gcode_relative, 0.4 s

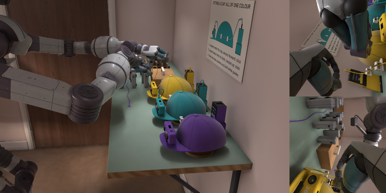R 839 291 145, 83 3 -55, 0 100 5, 0, tips 24 45 134, 27 71 136, 9 56 79. L 938 362 196, 85 4 -52, -35 79 -51, 0, tips 24 -50 133, 29 -67 135, 9 -55 85. Base. Camera 669 -1065 573, 9 92 -39, 100 -9 0

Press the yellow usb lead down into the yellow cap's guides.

T1 G91 G1 X-0.9 Y-25.3 Z-6.5 A0.1 B-2.1 C0.0 S0.3
T1 M100 (thumb) -1.0 -7.0 3.0
T1 M100 (index) -1.0 5.0 3.0
T1 M100 (middle) 0.0 0.0 -1.1
T2 G91 G1 X-13.3 Y-7.1 Z-7.0 A-3.5 B-7.5 C3.3 S0.0
T2 M100 (index) -0.1 1.1 0.5
